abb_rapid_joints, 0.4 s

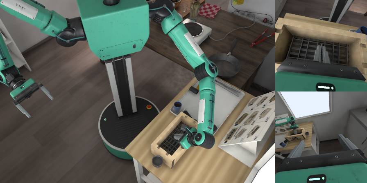R joints -1 143 -58 136 74 51 -163, 393 -436 427, 78 49 -40, 53 -85 -1, 110. L joints 50 24 -61 59 92 -103 60, 568 163 86, -60 -36 -72, -51 86 0, 4. Torso joints 804. Base. Camera 1096 -146 1242, -61 13 -78, 29 96 -6
T_ROB_R: MoveAbsJ [-1.2,143.1,-57.6,135.7,74.1,51.3,-162.5], vmax, fine, tool0;
T_ROB_R: g_MoveTo 110.0;
T_ROB_L: MoveAbsJ [50.5,24.1,-61.0,58.8,92.3,-102.8,60.5], vmax, fine, tool0;
T_ROB_L: g_MoveTo 3.9;
Set_torso [803.6];
Set_base [0.0,0.0,0.0];

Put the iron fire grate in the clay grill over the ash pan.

T_ROB_L: MoveAbsJ [50.5,24.0,-61.0,58.4,92.3,-102.8,60.3], vmax, fine, tool0;
T_ROB_L: g_MoveTo 0.4;
